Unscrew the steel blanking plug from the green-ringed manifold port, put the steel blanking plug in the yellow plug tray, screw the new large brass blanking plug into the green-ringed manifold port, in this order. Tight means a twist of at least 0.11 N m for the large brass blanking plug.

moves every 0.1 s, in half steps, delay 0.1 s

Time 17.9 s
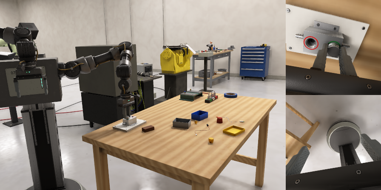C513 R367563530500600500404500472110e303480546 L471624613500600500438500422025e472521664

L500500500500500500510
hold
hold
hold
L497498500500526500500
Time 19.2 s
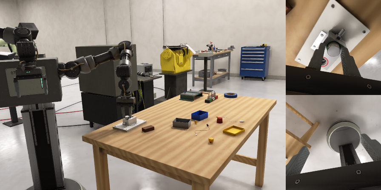C513 R367563530500600500404500472110e303480546 L471624613500600500404500526035e471520663

L500500500500612500500
L500500500500612500500
L499500498500610500500
L499498498500612500500
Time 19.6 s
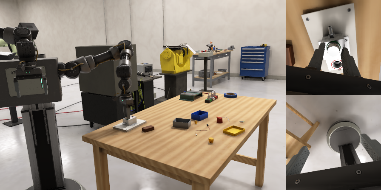C513 R367563530500600500404500472110e303480546 L471624613500600500463500593035e471519663

L500498500499612498500
L498500501499612498500
L498500501500612500500
L500500500502614499500
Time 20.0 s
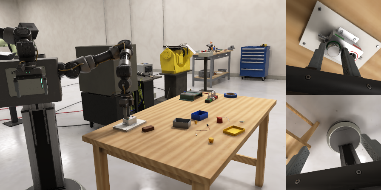C513 R367563530500600500404500472110e303480546 L471624613500600500544500590035e471518662

L500498500499612498500
L500500500500610500500
L500498500500610500500
L500500500500610500500
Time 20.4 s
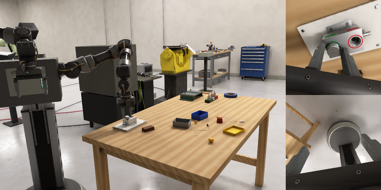C513 R367563530500600500404500472110e303480546 L471624613500600500596500527035e471517662

L498500501500612500500
L499500498500612500500
L499498498500612500500
L500500500500614500500
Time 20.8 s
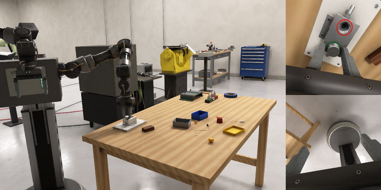C513 R367563530500600500404500472110e303480546 L471624613500600500590500457035e471517661

L500500500500610500500
L500500500500586500500
L498498501500544500500
hold
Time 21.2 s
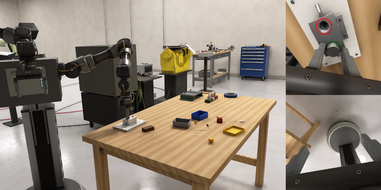C513 R367563530500600500404500472110e303480546 L471624613500600500531500405035e471516660

L500500500
L500500500500498500466
hold
hold
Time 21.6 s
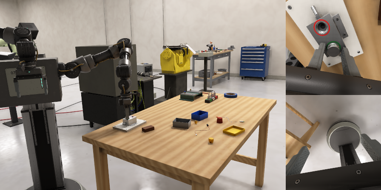C513 R367563530500600500404500472110e303480546 L471624613500600500520500402035e471516660

hold
hold
hold
L500500500500476500500
L500500500500432500500
